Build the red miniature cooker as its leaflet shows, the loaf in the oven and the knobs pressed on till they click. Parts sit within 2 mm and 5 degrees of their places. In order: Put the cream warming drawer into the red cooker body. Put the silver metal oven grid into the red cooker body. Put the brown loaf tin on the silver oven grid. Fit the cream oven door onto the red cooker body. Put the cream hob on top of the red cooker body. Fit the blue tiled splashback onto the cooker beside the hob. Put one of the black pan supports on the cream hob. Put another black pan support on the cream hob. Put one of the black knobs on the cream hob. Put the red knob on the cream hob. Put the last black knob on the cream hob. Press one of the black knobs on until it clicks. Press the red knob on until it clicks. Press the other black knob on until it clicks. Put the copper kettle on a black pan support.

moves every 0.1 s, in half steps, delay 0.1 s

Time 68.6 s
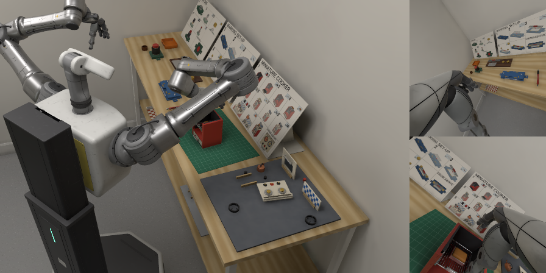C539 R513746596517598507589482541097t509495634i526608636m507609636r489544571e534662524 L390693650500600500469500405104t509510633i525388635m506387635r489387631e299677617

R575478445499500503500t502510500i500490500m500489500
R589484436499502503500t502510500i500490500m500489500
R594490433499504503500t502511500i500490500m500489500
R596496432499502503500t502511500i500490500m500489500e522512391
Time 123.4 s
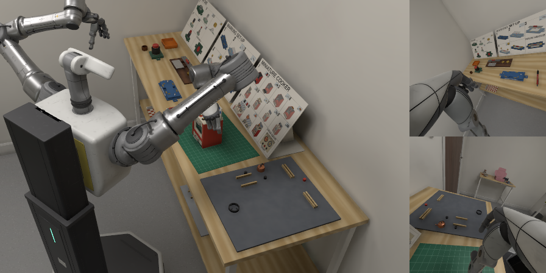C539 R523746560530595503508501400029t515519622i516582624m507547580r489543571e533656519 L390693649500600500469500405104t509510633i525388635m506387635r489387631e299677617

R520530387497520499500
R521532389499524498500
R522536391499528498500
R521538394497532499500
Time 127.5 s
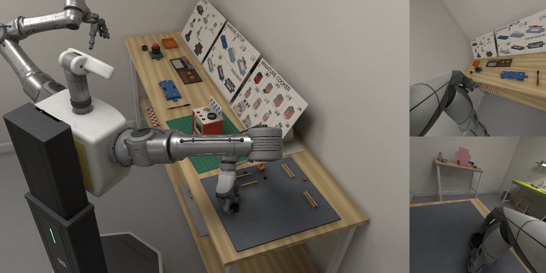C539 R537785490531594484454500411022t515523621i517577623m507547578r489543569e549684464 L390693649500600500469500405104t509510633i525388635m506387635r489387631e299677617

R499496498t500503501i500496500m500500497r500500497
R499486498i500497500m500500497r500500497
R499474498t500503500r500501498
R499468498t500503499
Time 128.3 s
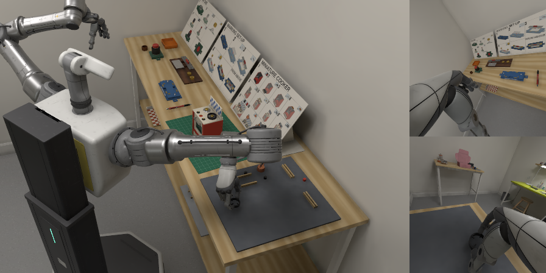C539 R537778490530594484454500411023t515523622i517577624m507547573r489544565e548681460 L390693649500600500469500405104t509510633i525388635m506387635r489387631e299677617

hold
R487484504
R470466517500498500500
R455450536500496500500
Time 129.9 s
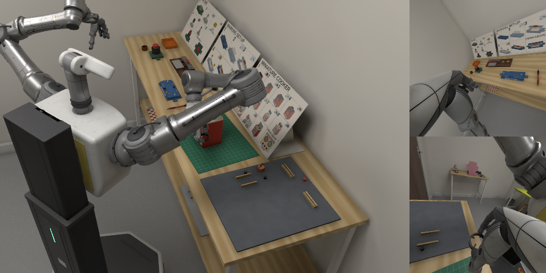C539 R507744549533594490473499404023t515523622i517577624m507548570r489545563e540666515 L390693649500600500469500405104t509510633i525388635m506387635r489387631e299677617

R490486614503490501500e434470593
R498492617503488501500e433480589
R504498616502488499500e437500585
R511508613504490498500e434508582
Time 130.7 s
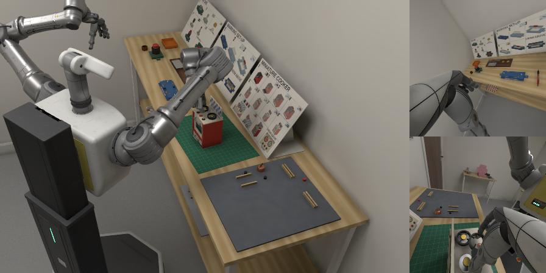C539 R508745598533594493486498401023t515523622i517577624m507548569r489545563e514667551 L390693650500600500469500405104t509510633i525388635m506387635r489387631e299677617

R515514530
R508506512
Ri500496499r500500499
R501500497502498499500t500504500m500500501
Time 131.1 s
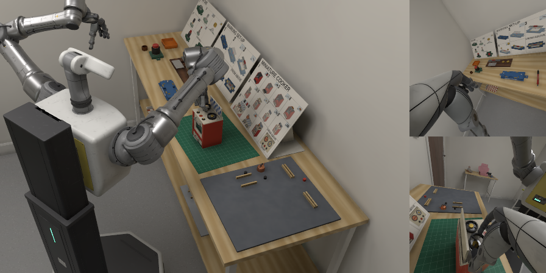C539 R510747604534594495486499401023t515523622i517577624m507548569r489545563e511672557 L390693649500600500469500405104t509510633i525388635m506387635r489387631e299677617

Rt500503500i500497499m500500502r500500501
Rm500500503r500500502
R503500496
R504500498502498499500r500499502
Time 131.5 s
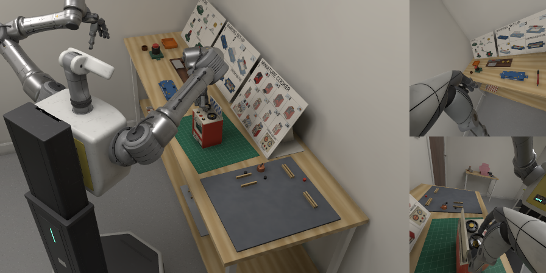C539 R510748604534594495487500401023t515523622i517577624m507548571r489545563e511672557 L390693649500600500469500405104t509510633i525388635m506387635r489387631e299677617

R503502496
R500504496500500500500
R501508497
R501512497
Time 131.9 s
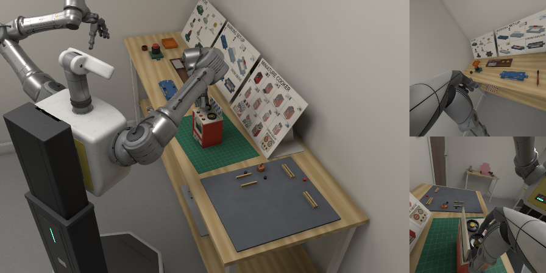C539 R511749604534594496488500401023t515523622i517577624m507548572r489544565e511672557 L390693649500600500469500405104t509510633i525388635m506387635r489387631e299677617

R501512497
R501510497
hold
R500500496
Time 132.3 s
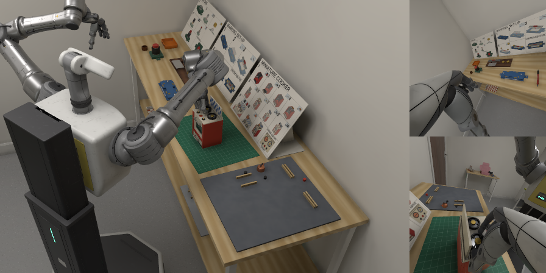C539 R511751604534594496488500401023t515523622i517577624m507548572r489544565e511674557 L390693649500600500469500405104t509510633i525388635m506387635r489387631e299677617

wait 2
Ri500498499m500499501
Rt500501500i500499500m500500501
Rt500499500i500501500m500501500
Rm500501499
Rt500499500i500501500
Rt500498500i500501500
Rt500497500i500503500
Rt499496500
Ri499503500
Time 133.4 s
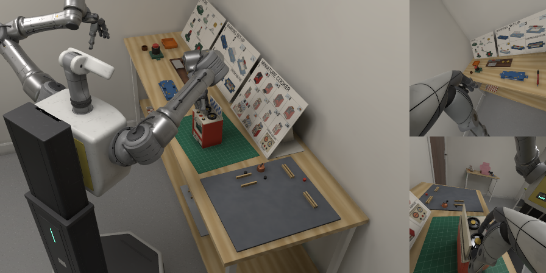C539 R511751604534594496488500401026t515521622i517579624m507548572r489544565e511674557 L390693649500600500469500405104t509510633i525388635m506387635r489387631e299677617

hold
R501498497
R501488497
R500476496t500501501i500499500m500499508r500499506
R498464492500498500500t501506500i501494500
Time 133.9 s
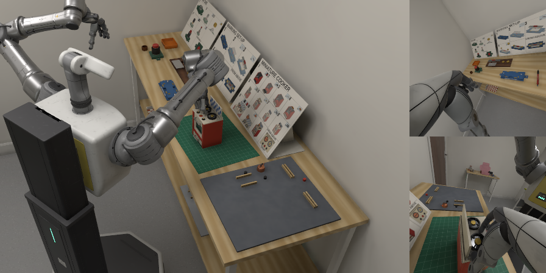C539 R511751604534594496488500401031t514518622i516582624m507548572r489544565e511673557 L390693650500600500469500405104t509510633i525388635m506387635r489387631e299677617

R500460482501494502500t501509500i501491500
R506464454500482504500t502511500i501495500m500500502
R511474423500470509500t501504500i501495500
R515486405499460512500t500504500i500496500
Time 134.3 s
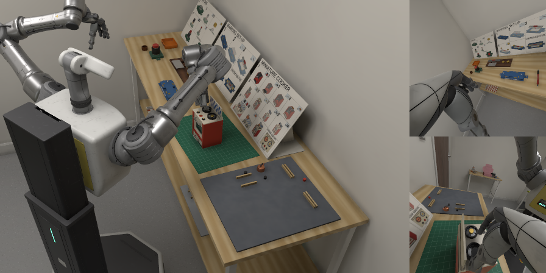C539 R511743600533594499495500400018t516526622i517574624m507547580r489543571e514666552 L390693650500600500469500405104t509510633i525388635m506387635r489387631e299677617

R519498399497452513500t500501499i500498499e549460418
R521506403495446513500t500505499i500495499m500500497r500500498e544468418
R524510408492444515500t500500499i500499500m499500500r500500501e546480417 L499498498
R528514412490444516500t500502500i500497500m500500499r500500499e543488416
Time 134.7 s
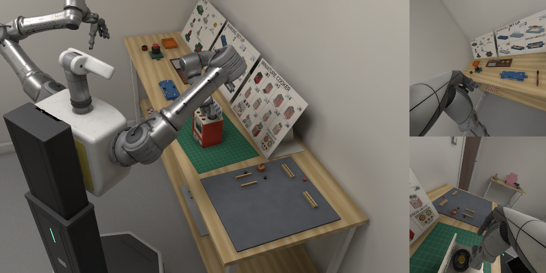C539 R515742580523597508530501405013t516530622i518571623m507547580r489543571e525656533 L390693649500600500469500405104t509510633i525388635m506387635r489387631e299677617

R532518415489444514500t500500501i500501501m500500502r500500501
R537522417490442512500t500500501i500501500
R540524420489444510500r500500501
R547528419487446509500
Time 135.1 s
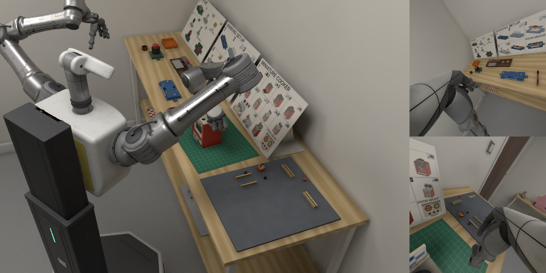C539 R522747562509599509568500427011t516531622i518571624m507547580r489543571e535654513 L390693649500600500469500405104t509510633i525388635m506387635r489387631e299677617

R555532421487450509500
R565538423489458505500e525520398
R574544425493466504500e517524400
R582548435496482502500
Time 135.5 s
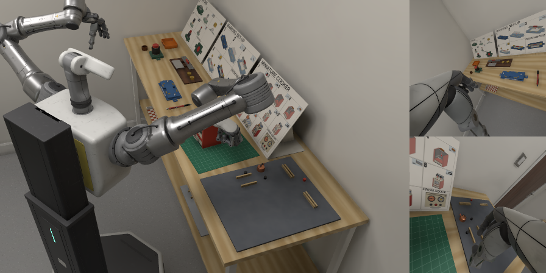C539 R533754545501600502591500458012t516531622i518571623m507547580r489543571e542658490 L390693649500600500469500405104t509510633i525388635m506387635r489387631e299677617

R589552445
R596554459e514548444
R599552471e514546460
R589544482
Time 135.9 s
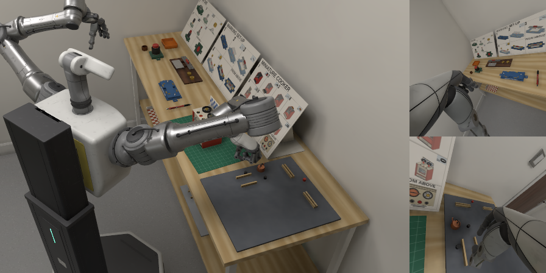C539 R553766533499600500594501466012t516531622i518571623m507547580r489543571e545667472 L390693649500600500469500405104t509510633i525388635m506387635r489387631e299677617

R574534492
R553524498
R537516502501500497500
R519508502
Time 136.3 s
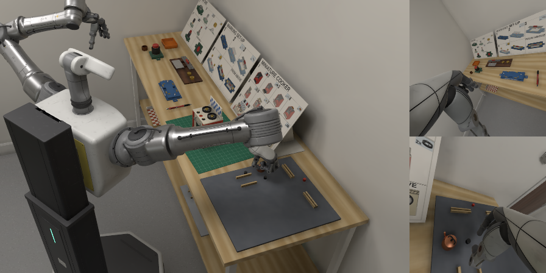C539 R569774531499600500594501466012t516531622i518571623m507547580r489543571e547672470 L390693649500600500469500405104t509510633i525388635m506387635r489387631e299677617

hold
hold
hold
R499510498
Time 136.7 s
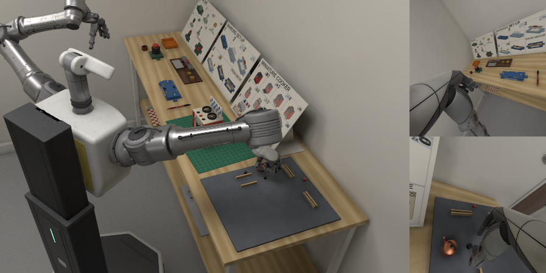C539 R572775531500600500594500466012t516531622i518571623m507547580r489543571e547673470 L390693649500600500469500405104t509510633i525388635m506387635r489387631e299677617

R497524499
R497528499
R499524498
R499522498
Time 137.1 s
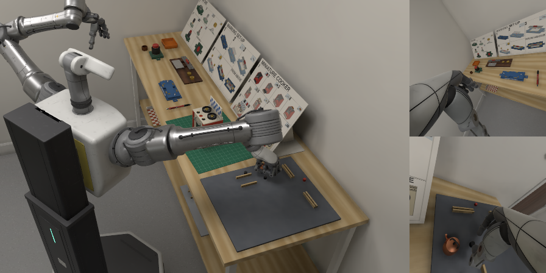C539 R571779531500600500594500466012t516531622i518571623m507547580r489543571e548675473 L390693649500600500469500405104t509510633i525388635m506387635r489387631e299677617

R497520499
R499516498
R499512498
R499506498
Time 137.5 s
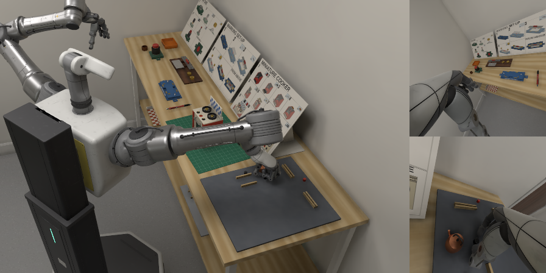C539 R571784531500600500594500466012t516531622i518571623m507547580r489543571e549677475 L390693649500600500469500405104t509510633i525388635m506387635r489387631e299677617

hold
Rt500502500i500499501
Rt501505500i500496501
hold
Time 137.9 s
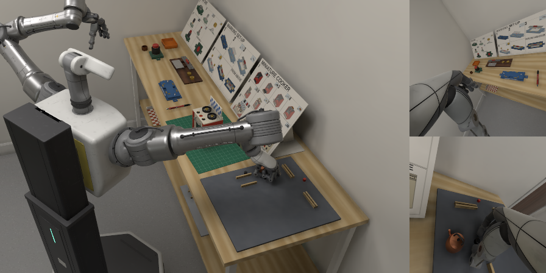C539 R572785531500600500594500466011t517531622i518571623m507547580r489543571e549677475 L390693649500600500469500405104t509510633i525388635m506387635r489387631e299677617

R497502499t501505500i501495500
Rt501505500i501495500
Rt501505500i501495500
Rt501505500i500496500
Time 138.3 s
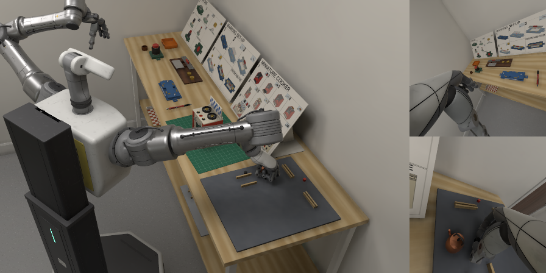C539 R572785531500600500594500466003t517537622i519566623m507547580r489543571e549677475 L390693649500600500469500405104t509510633i525388635m506387635r489387631e299677617

Rt500501500i500499500
Rt500503498i500497498m500500498r500500498
Rt500504498i500496498m500500496r500500497
Rt500505498i500495498r500500497
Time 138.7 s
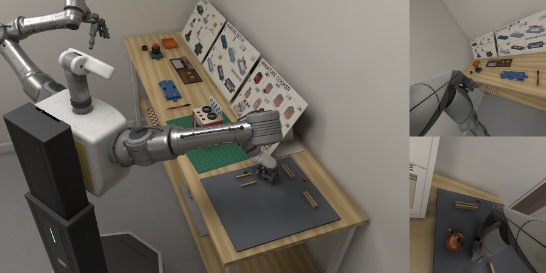C539 R571785531500600500594500466000t518539622i519565623m507547579r489543570e549677475 L390693649500600500469500405104t509510633i525388635m506387635r489387631e299677617

Rt500505499m500500497r500500497
R499498498t500505499m500500497r500500497
R499486498t500504499m500500497r500500497
R499474498t500504499i501496499m500500497r500500497
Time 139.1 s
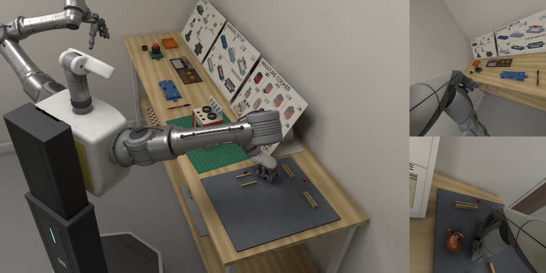C539 R571785531500600500594500466000t518540622i519564623m507547575r489543567e549677475 L390693649500600500469500405104t509510633i525388635m506387635r489387631e299677617

R499468498m500500497r500501497
R499470498
R497482499500502500500t500504498m500501497r500501498
hold
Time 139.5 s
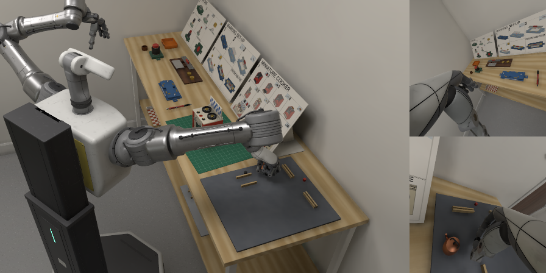C539 R571779531500600500594500466000t518540622i519565623m507547571r489544563e548675472 L390693649500600500469500405104t509510633i525388635m506387635r489387631e299677617

Rt500504499r500501499
Rt500502499i500497499m500500501r500501501
R497496499t500502499m500499502r500500502
R480488501t500502499m500499503e498490510
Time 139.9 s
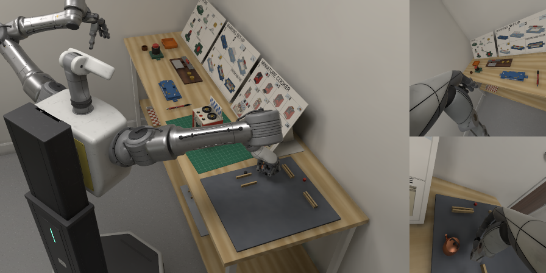C539 R571779531500600500594500465001t518540622i519565623m507548570r489545563e548675472 L390693649500600500469500405104t509510633i525388635m506387635r489387631e299677617

R457476508t500503499r500499502
R431460519
R410448527
R401444538
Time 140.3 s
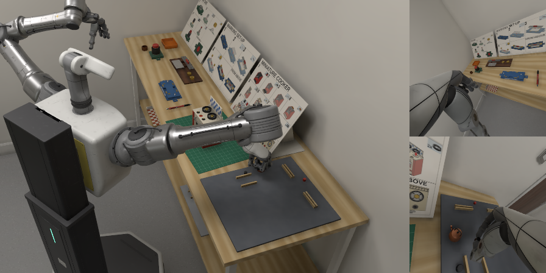C539 R560772534500600501594500465000t518539622i519565623m507547573r489544565e547672473 L390693649500600500469500405104t509510633i525388635m506387635r489387631e299677617

R398444546t500503500e490468570
R400444554498502501500t500504499e487464582
R402444560t500504499i501496498m500501499r500501499e483466591
R408448566t500505498i501495498r500501498e476468597
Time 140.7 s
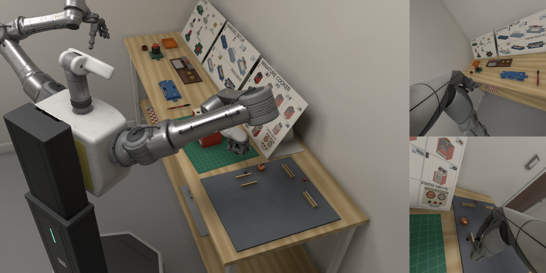C539 R541761543501600501593499464000t518539622i519565623m507547573r489544565e545665486 L390693649500600500469500405104t509510633i525388635m506387635r489387631e299677617

R409450570t500505498m500501498e469470600
R410452576499502503500t500505498r500500498e464474603
R414456583t500504499e458478604
R422462590t500504499m500500499e452484602
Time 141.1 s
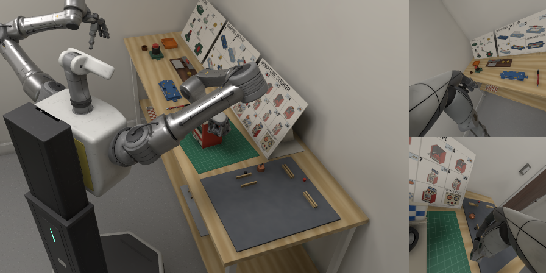C539 R519749560501600500593499463000t518540622i519564623m507548571r489545563e538658508 L390693649500600500469500405104t509510633i525388635m506387635r489387631e299677617

R427468596501500502500t500504499e447492600
R435480604t500505498r500501500e444502599
R447492604t500505498
R466506597503502501500t500505499
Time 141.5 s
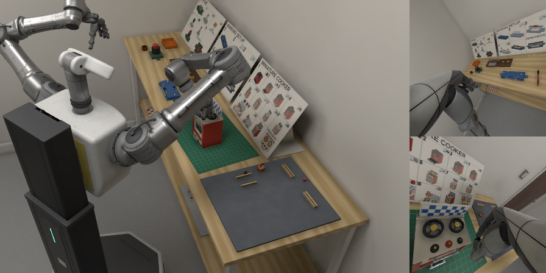C539 R503744582501600499593499463000t518540622i519564623m507548570r489546562e526655530 L390693649500600500469500405104t509510633i525388635m506387635r489387631e299677617

R484518584t500504499
R498520559t500504499
R503518534t500505498
R504510513t500505498
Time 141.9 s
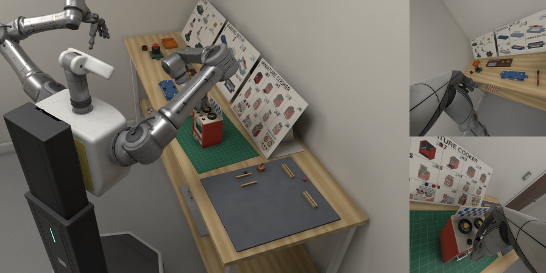C539 R500747599500600499592499462000t518540622i519564623m507548570r489546562e518660544 L390693650500600500469500405104t509510633i525388635m506387635r489387631e299677617

Rt499504499
Rt499502499i500497499m500500501r500499501
Rt499502499m500499502r500499502
Rt499503499m500499503
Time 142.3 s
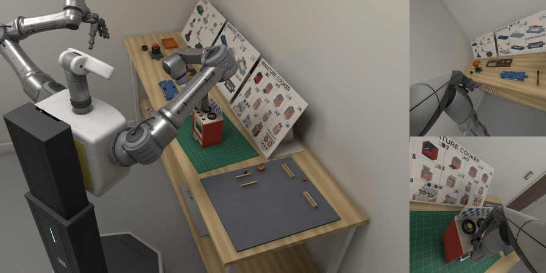C539 R500748600500600500592500462000t518540622i519564623m507548570r489546562e518662545 L390693649500600500469500405104t509510633i525388635m506387635r489387631e299677617

Rt499503499r500499502
Rt499503499
Rt499503499
Rt499503499m500500501
Rt499503499
Rt499503499
Rt499503499
R502500495t499503499
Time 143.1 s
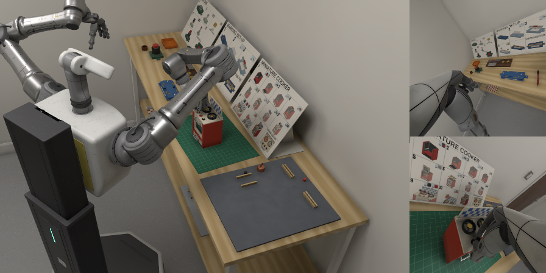C539 R500748600500600500592500462000t518539622i519564623m507547573r489544565e518662545 L390693649500600500469500405104t509510633i525388635m506387635r489387631e299677617

R503502496t499503499
R503504496t499503499
R501508497t499503499
R501510497t499503499
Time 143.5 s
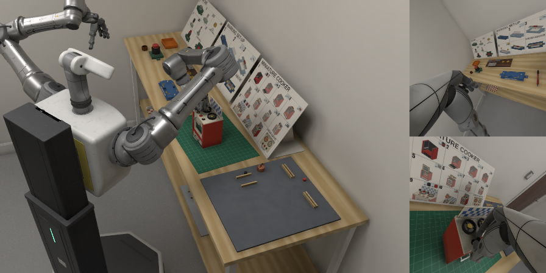C539 R501749600500600500592500462000t518539622i519564623m507547573r489544565e518662545 L390693649500600500469500405104t509510633i525388635m506387635r489387631e299677617

R501510497t499503499
R501508497t499503499
Rt499503499
Rt499503499
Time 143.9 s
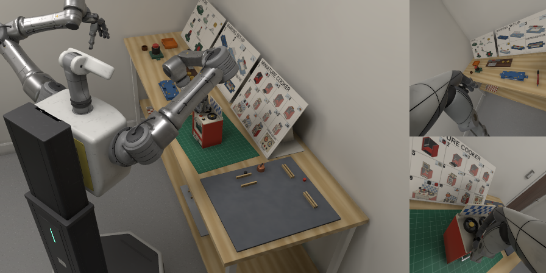C539 R501751600500600500592500462000t518539622i519564623m507547573r489544565e519663546 L390693649500600500469500405104t509510633i525388635m506387635r489387631e299677617

Rt499503499
Rt499503499
Rt499502500i500499500
Rt500501500i500499500
Rt500499500i500501500
hold
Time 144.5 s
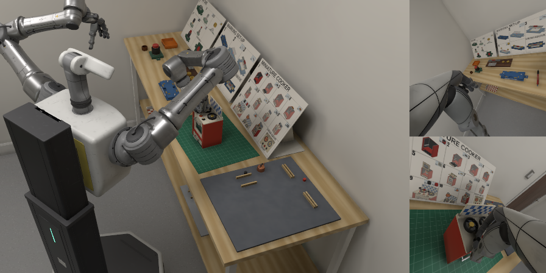C539 R501751600500600500592500462001t518539623i519565624m507547573r489544565e519663546 L390693649500600500469500405104t509510633i525388635m506387635r489387631e299677617

Rt500499500i500501500
Rt500498500i500502500
Rt499496500i499504500
Ri499503500
Rt500497500i500501500m500500502r500500502
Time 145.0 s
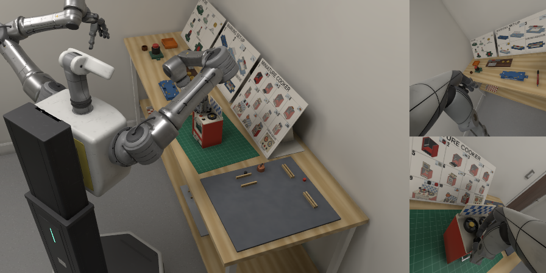C539 R501751600500600500592500462006t517535622i518568623m507547573r489544565e519663546 L390693649500600500469500405104t509510633i525388635m506387635r489387631e299677617

hold
R498492496m500500502
R498482496r500500501
R503472492t500497500i500502500m500500503r500499503
R508464485500498500500i499502500m500500503r500499503
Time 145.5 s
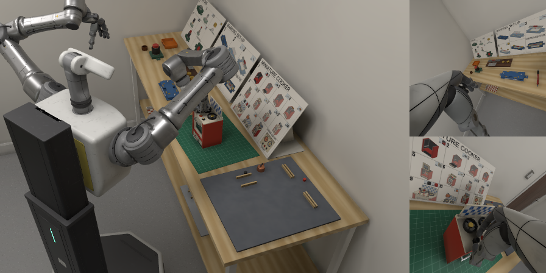C539 R501750600500600500592500462008t517533622i518568623m507547576r489544567e519662545 L390693650500600500469500405104t509510633i525388635m506387635r489387631e299677617

R521466465m500500503r500499503
R540474436498496501500m500500502r500500502
R558484415500494500500e547478419
R567494406500492500500e550482408
